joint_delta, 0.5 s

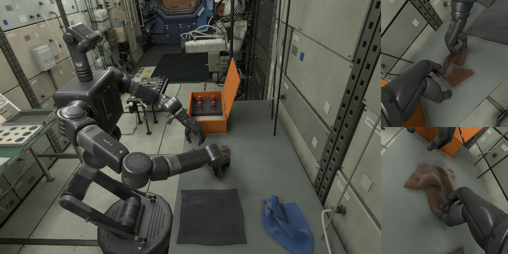R joints 70 33 -83 66 103 -50 -48, 567 -135 19, 0 0 -100, 36 93 1, 10, tips 16 33 124, 24 56 126, 6 58 125, -10 40 66, -22 39 60. L joints 49 17 -58 109 24 -92 48, 458 0 100, 0 1 -100, -96 28 0, 36, tips 15 -21 124, 24 -72 126, 6 -72 125, -10 -40 66, -22 -39 59. Torso joints 319. Base. Camera 531 -920 797, -8 83 -55, 100 5 -7

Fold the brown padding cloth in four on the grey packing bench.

R498499498498498500500490t499508500i500491499m500494501r499500500l500500500 L500500500500500500500499t500500500i500499500m500499500r500500500l500500499 B500500500
